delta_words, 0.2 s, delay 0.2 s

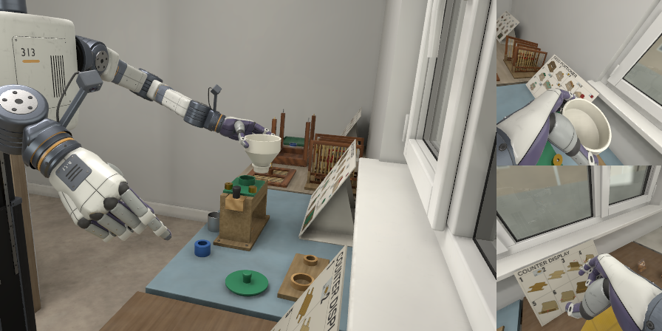R -119 230 503, 61 71 35, 49 0 -87, 40, tips 15 9 124, 15 85 125, 6 44 74, -10 40 66, -22 39 59. L 53 266 1179, 64 42 -65, -71 0 -70, 96, tips 14 17 120, 21 -105 124, 4 -102 125, -12 -99 121, -28 -99 105. Base. Camera 585, 1 28 96, 100 -5 0

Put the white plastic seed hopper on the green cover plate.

R down 1 near 1 tipaway 0 close 1t500500500i500500500m500500500r500500500l500500500 L left 20 up 4 away 33 cw 1 close 6t499494501i500505502m500508500r500500500l500500500 B500500500
